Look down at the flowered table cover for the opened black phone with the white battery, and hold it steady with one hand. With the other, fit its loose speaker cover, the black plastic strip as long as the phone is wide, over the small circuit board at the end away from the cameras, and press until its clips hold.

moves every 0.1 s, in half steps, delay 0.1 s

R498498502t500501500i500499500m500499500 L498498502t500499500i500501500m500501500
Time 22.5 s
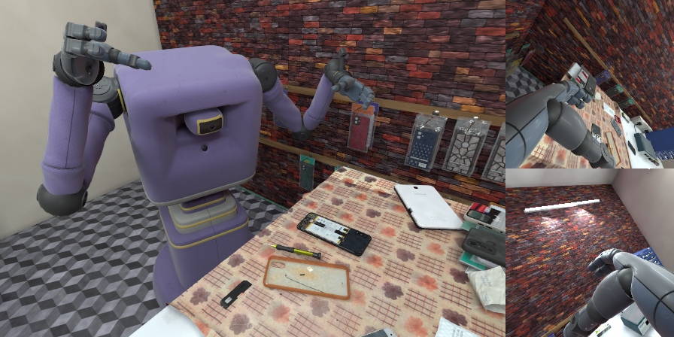C529 R453512358595512472479459411083t517489604i526592607m507592607e387587382 L568559455451510413417464542082t517511604i526408607m507408607e545612531

R502506500501498504500t500511501i500488500m500488500 L497500492500502498500t500489501i500512500m500512500
R509516495499496510500 L495504478499508494500
R522536485498492518500t500515501i500489500m500489500 L493512457496514486500t500485501i500511500m500511500
R533556478498490529500t500513500i500489500m500489500 L490520435496520480500t500487500i500511500m500511500
R541572473497486537500t500513500i500488500m500488500 L488526419495526478500t500487500i500512500m500512500
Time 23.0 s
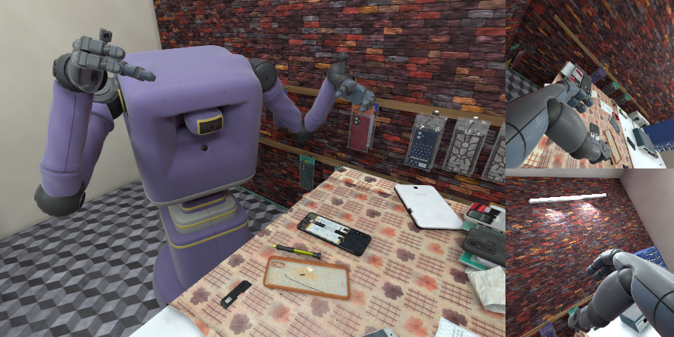C529 R458521355594525477490456411057t517505606i526578607m507578607e384588383 L567562446444514418419472551057t517495606i526422607m507422607e546613527

R545578472497484541500t500512500i500488500m500488500 L485528409495528474500t500487500i500512500m500512500
R545582472497484541500t500512500i500488500m500488500 L484530405495528472500t500488500i500512500m500512500
R545582474497484541500t500499500i500499500m500499500 L484532407495530474500t500490500i500512500m500512500e519496439
R543586474497484543500t501508498i500493498m500497499 L486534407495530474500t500492500i500508500m500508500e518494431
R543586474495484543500t500502500i500495500m500495500 L486534405495528472500t501494499i500506498m500504499
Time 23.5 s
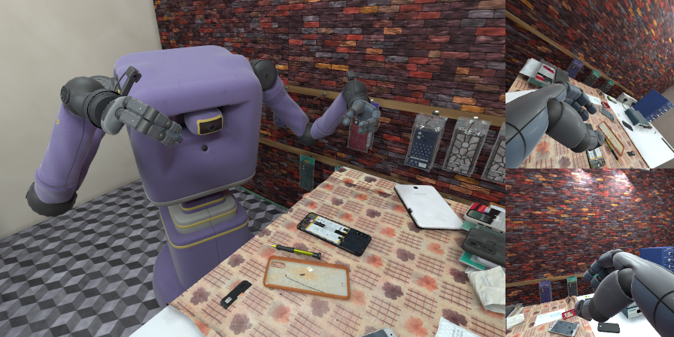C529 R470545348579560489521456413034t517516605i526566607m507566607e381587383 L562572420428526436433493573023t517479606i526440607m507440607e551612513

R541586477495484541500i500495500m500495500 L484534407495528472500t500498500i500503500m500503500
R540586479497484541500i500498500m500499500 L485536409495530474500t500493498i500507498m500504499
R540590479497484543500t501513497i500491497m500496498 L485538409495530474500t501483494i500514495m500508498
R538592481497484543500t500501500i500499500m500499500 L485540409495528472500t500496499i500504499m500502500
R536592483497484541500t501509498i500493498m500496499 L485544411495528472500t501491497i500507497m500503499
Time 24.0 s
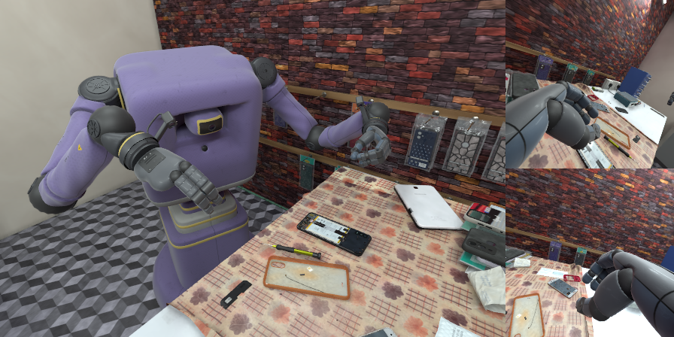C529 R481572341550586497550468420017t517525604i526558605m507558605e386584381 L558584395421542456456511589001t518466602i526450604m507450604e554607493

R534594484497484541500t499496501i500502501m500502501 L483546413495530472500t499510503i500494502m500494502
R530594486497486541500 L486550417495528472500
R527592489497486541500e546486498 L486552421493526475500
R523584491497486537500 L488550435495524476500
R517570494496488531500 L490544449497520480500
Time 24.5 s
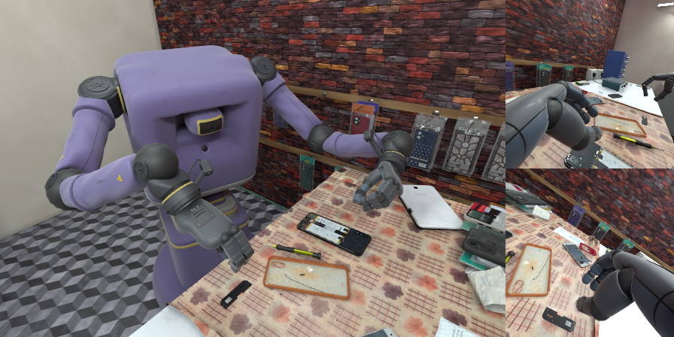C529 R488598337515599499570489429022t517522605i526559606m507559606e398581380 L555598373423559475486523596015t517475605i526444606m507444606e552596470

R510552497497492523500 L492534467498514486500
R504534499500494514500 L494522481497510490500
R502516502501496508500 L497512492
R500504502 L498502498
hold
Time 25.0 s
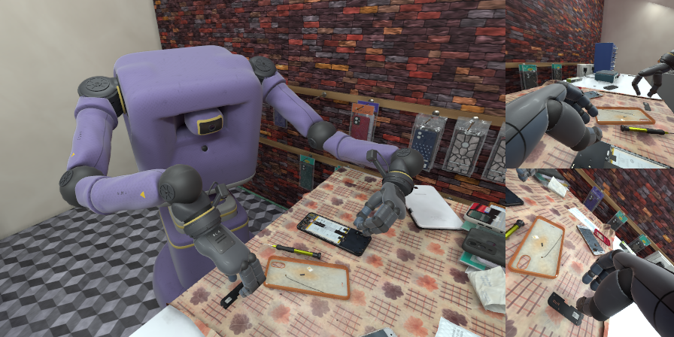C529 R489607336502600499574498433022t517522605i526559606m507559606e403580381 L554605368426564480496525597016t517476605i526444606m507444606e550591462

L498496502500500498500
hold
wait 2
L499496504
R499496504 L497494506
R499494504
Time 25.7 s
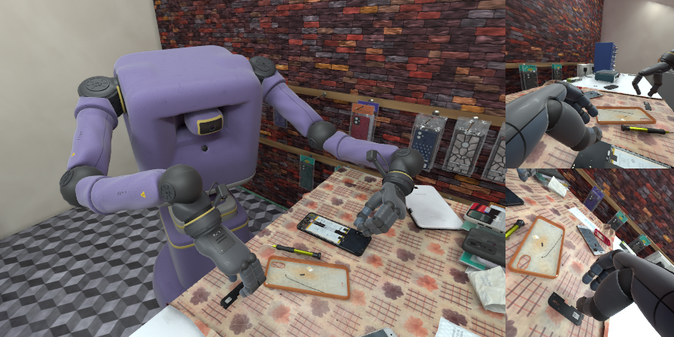C529 R489607336502600499574498433022t517522605i526559606m507559606e403580381 L554605368426565480496525597016t517476605i526444606m507444606e550591463

L499494504
hold
hold
R495506505 L495506505
R493516509 L491516507
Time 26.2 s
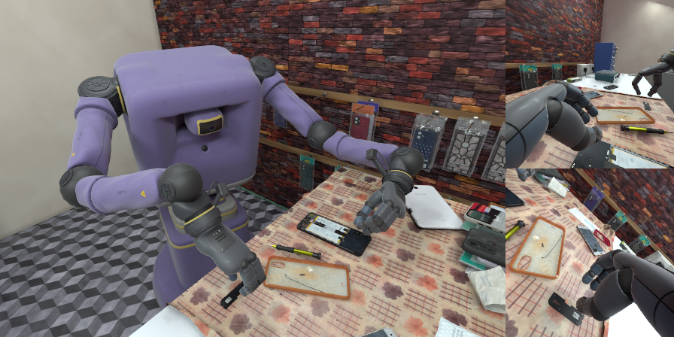C529 R489607337502600499574498433022t517522605i526559606m507559606e403581381 L553605368426565480496525597016t517476605i526444606m507444606e550591463

R492526513498502500500 L487526508
R491530511 L489532507
R493530509 L491532507
R495526507 L493528507
R497520504 L495520505
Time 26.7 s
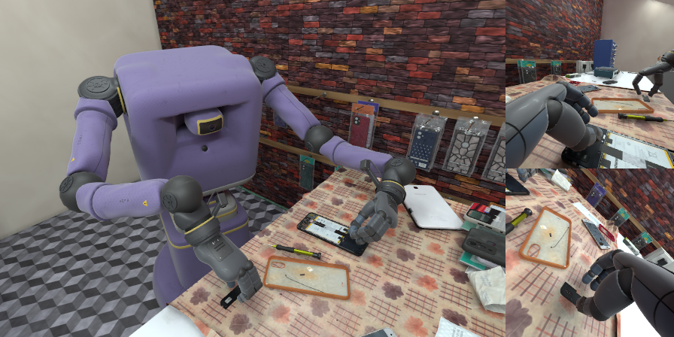C529 R488615339502600498574497432022t517522605i526559606m507559606e400585382 L551614370426564480496525597016t517476605i526444606m507444606e548595465

R498516502 L496516502
R498512502 L498512502
R498514500 L496512502
R498516500 Lt497502501
L494510501502500500500t497500501i500502500m500501500
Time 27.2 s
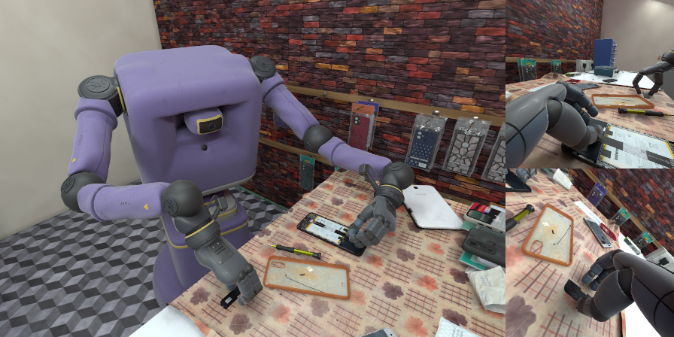C529 R488616339502600498574497432023t516521605i526559606m507559606e401586383 L551615370426564480496526596014t520474605i526444606m507444606e548595464

Lt498497500i500504499m500502500
Rt501500501 Lt498493498i500507498m500504499
Rt501505500i500496500m500496500 Lt498496499i500504499m500502500
R496512502 Lt498500500i500502500
R496508502i500495500m500495500 Lt499507502i500498501m500498501
Rt500505500i500496500m500496500
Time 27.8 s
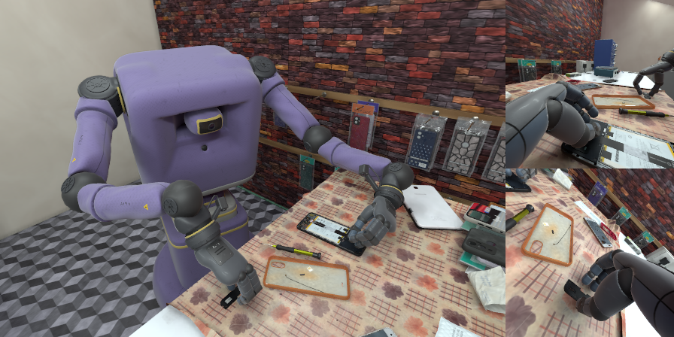C529 R487616339502600498574497432019t516522606i526556606m507556606e401586383 L551615370426564479496527596008t518469604i526445606m507445606e548595464

Ri500496500m500496500 Lt499507502
Rt500505500i500496500m500496500 Lt498508501m500498501
Rt500506499i500496500m500496500 Lt497508501m500498501
R498508500t500507499i500496500m500496500 Lt497509501
Rt500507499i500495500m500495500 Lt496509501m500497501
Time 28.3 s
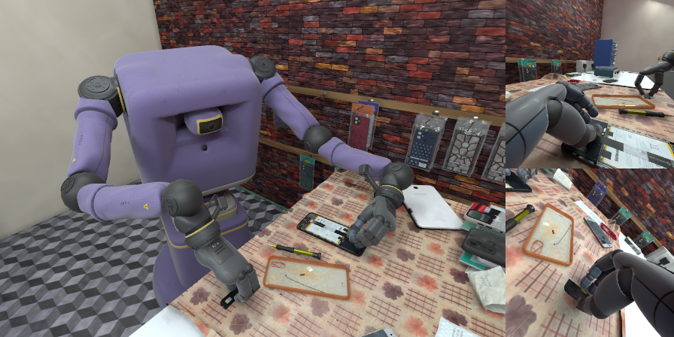C529 R487616339502600498574497432011t516523606i526550606m507550606e401586383 L551615370426564479496526596011t519472605i526445606m507445606e548596464

Ri500495500m500495500 Lt496510501i500499500
Rt500506500i500496500m500496500
Rt500506500i500501500m500501500 Lt495511501
Rt501503499i500499499m500500499 Lt495511502m500497501
Rt501506498i500496498m500498499 Lt494511502
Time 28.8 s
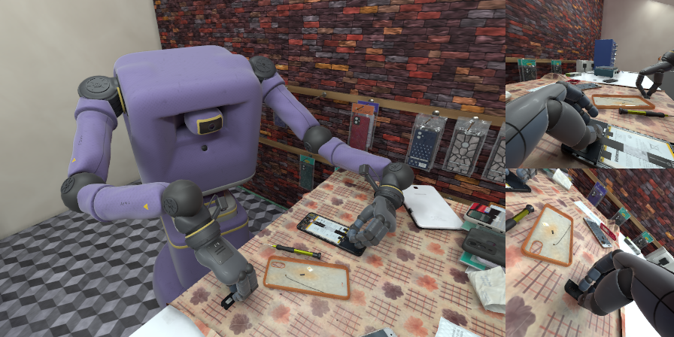C529 R488616339502600498574497432003t516528606i526547606m507547606e400586383 L551615370426564479496526596013t519473604i526445606m507445606e548595464

Rt501509497i500493497m500496499 Lt494512502
R498506502t501510497
R499498504 L495510505t493512502m500501500
R503486508 Lt492513502m500501500
R512470519m500496498
R526456533
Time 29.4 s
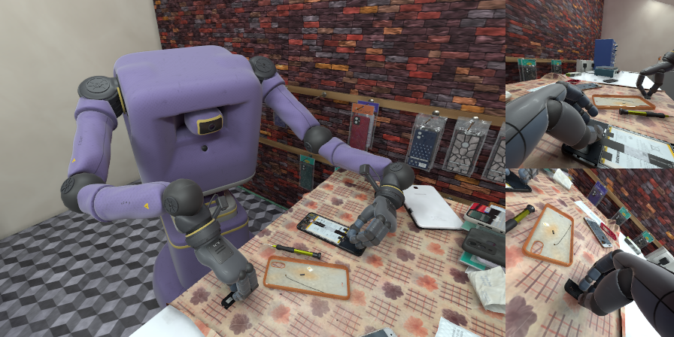C529 R488615340502600498574497432003t517528606i526546607m507546607e401585383 L552615370426564479495526597015t519474606i526443607m507443607e548595464

R541456553502498500500e532482498 Lt491513501
R553462568
R560470575500496500500 Lt491514500
R564480579
R564486579500498500500 Lt491514500
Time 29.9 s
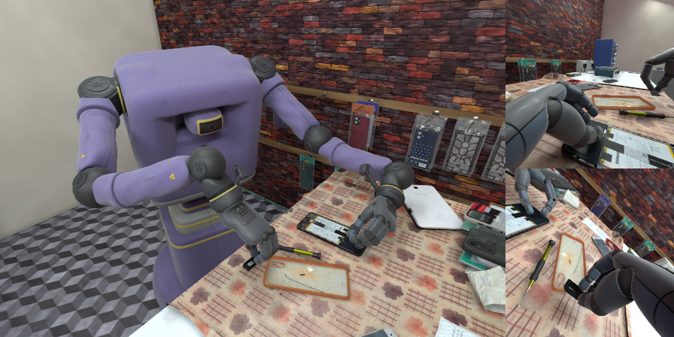C529 R501605356502600498575497434002t517528606i526546607m507546607e413583384 L551615370426564479496526597015t518474606i526444607m507444607e548595464

R562490579500498500500
R562496579500496500500 Lt490514501
R562500579
R562504577500498500500e556482525 Lt490515501
R557508571500498500500e548464514
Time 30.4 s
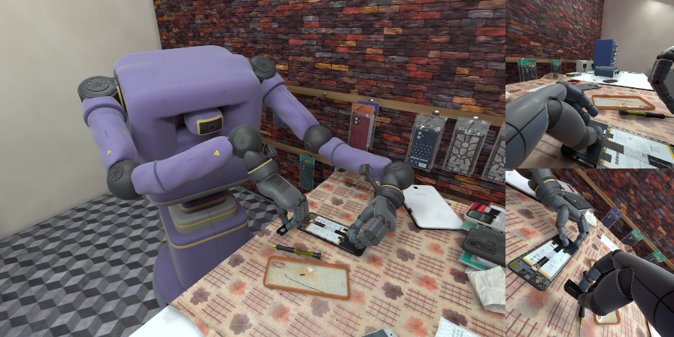C529 R519604377502600498576497436002t517528606i526546606m507546607e428581392 L551615370426564479495526597015t518475605i526444607m507444607e548595464

R548512560500498500500e539462509
R536514548e532468510 Lt490515501
R524512531e523478509
R514508518e515488506 Lt489516500
R505506509e506496503
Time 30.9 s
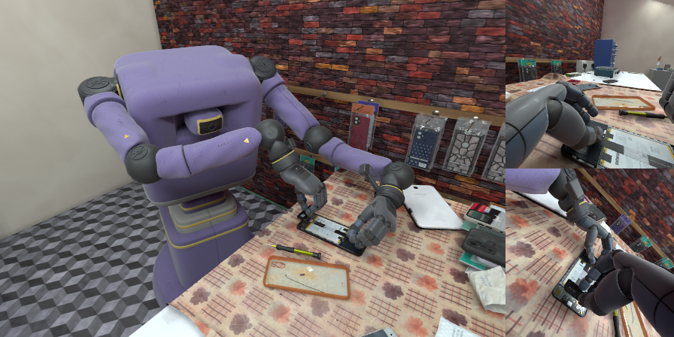C529 R530608390502600498577497436002t517528606i526546606m507546607e436574394 L551615370426564479495526596016t517475606i526444607m507444607e548595464

Lt489516500
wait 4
Lt489516500
R498498500
hold
R498498500
hold
hold
R496506499
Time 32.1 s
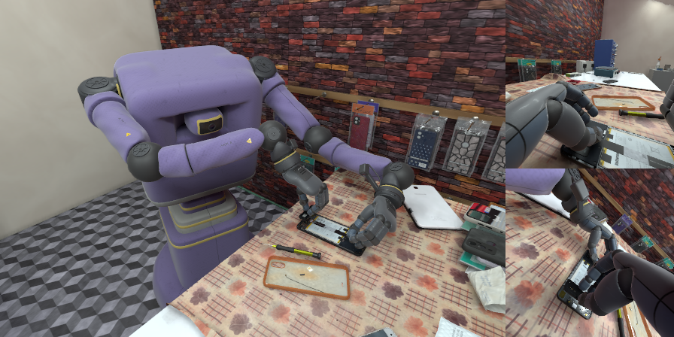C529 R530609391502600498577497437002t517528606i526546606m507546607e436573394 L551615369426564479495526596016t517476605i526444607m507444607e548595464

R496514499e496498497 Lt488515500
R496516499e495494495
R496514499e498494496
R498514498e498496496
R498510500e500494498
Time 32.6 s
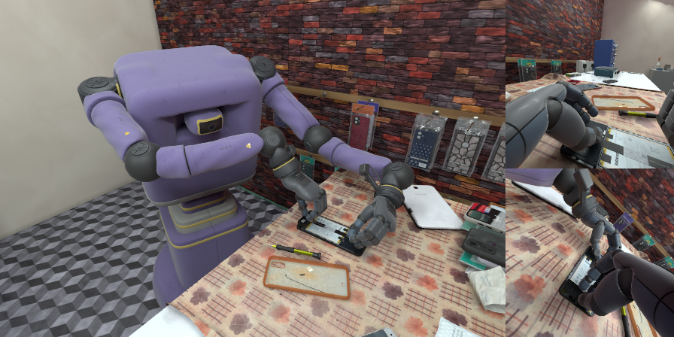C529 R529613390502600498577497437002t517528606i526546606m507546607e435572393 L551615369426564479495526596016t517476605i526444607m507444607e548595464

R498506502e502494498
R498502502e502492498
Re502494500 Lt489514501
hold
hold
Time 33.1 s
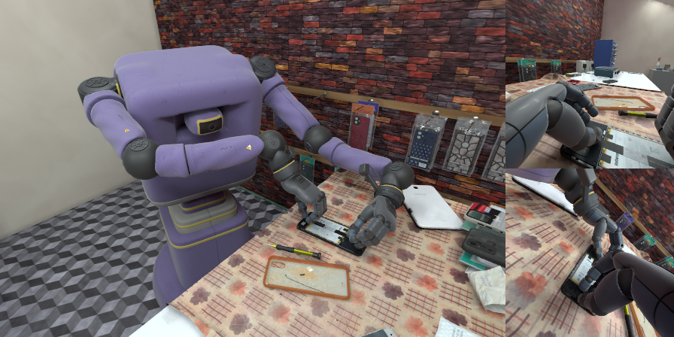C529 R529614390502600498577497437003t517528606i526546606m507546606e435571392 L551614370426564479495526596016t517475606i526444607m507444607e548595464

hold
R500500502
Rt501510497
R498500502t501507498i500498498m500500499
Rt500501499i500505500m500506500 Lt490515500
